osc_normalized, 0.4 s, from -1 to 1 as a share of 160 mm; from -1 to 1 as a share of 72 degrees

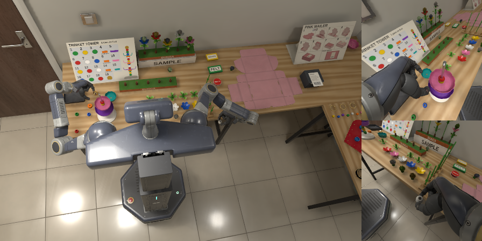R 242 -476 85, -13 39 -91, 95 31 0, 9, tips 16 30 124, 15 62 126, 7 44 65, -10 42 58, -22 41 53. L 459 302 238, -21 -37 -91, -87 50 0, 29, tips 15 -16 124, 15 -77 125, 7 -44 74, -10 -40 66, -21 -39 59. Base. Camera -390 35 1685, 38 -15 -91, -17 -98 8

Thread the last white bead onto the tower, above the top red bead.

[-0.063, 0.511, 0.277, 0.004, -0.001, 0.023, 1.00, 0.000, 0.000, 0.000, 0.000, 0.000, 0.000, 0.000, 0.000, 0.000, 0.000, 0.000, 0.000, 0.000, 0.000, 0.000, 0.000, 0.002, -0.001, 0.000, 0.000, 0.000, 0.40, 0.000, 0.000, 0.000, 0.000, 0.000, 0.000, 0.000, 0.000, 0.000, 0.000, 0.000, 0.000, 0.000, 0.000, 0.000, 0.000, 0.000, 0.000]
